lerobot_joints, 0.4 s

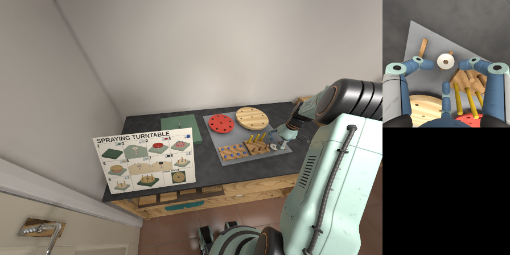R joints 41 40 87 7 46 -135, 413 -373 60, 1 -1 -100, 0 100 -1, 52, tips 0 -34 135, 29 17 135, -30 17 135. Torso joints 274. Base. Camera 51 199 692, 66 -10 -74, -14 -99 0
{"j1.pos": 40.8, "j2.pos": 40.1, "j3.pos": 87.2, "j4.pos": 7.0, "j5.pos": 46.4, "j6.pos": -135.3, "grip.pos": 37, "thumb_x.pos": 0.0, "thumb_y.pos": -33.9, "thumb_z.pos": 135.1, "index_x.pos": 29.4, "index_y.pos": 16.8, "index_z.pos": 135.0, "middle_x.pos": -29.5, "middle_y.pos": 17.0, "middle_z.pos": 135.0, "t1.pos": 273.6, "forward.pos": 0.0, "left.pos": 0.0, "turn_left.pos": 0.0}

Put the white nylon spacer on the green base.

{"j1.pos": 40.3, "j2.pos": 43.8, "j3.pos": 87.2, "j4.pos": 6.9, "j5.pos": 42.4, "j6.pos": -135.1, "grip.pos": 37, "thumb_x.pos": 0.0, "thumb_y.pos": -34.4, "thumb_z.pos": 134.8, "index_x.pos": 29.7, "index_y.pos": 16.8, "index_z.pos": 135.1, "middle_x.pos": -29.8, "middle_y.pos": 17.1, "middle_z.pos": 135.1, "t1.pos": 273.6, "forward.pos": 0.0, "left.pos": 0.0, "turn_left.pos": 0.0}
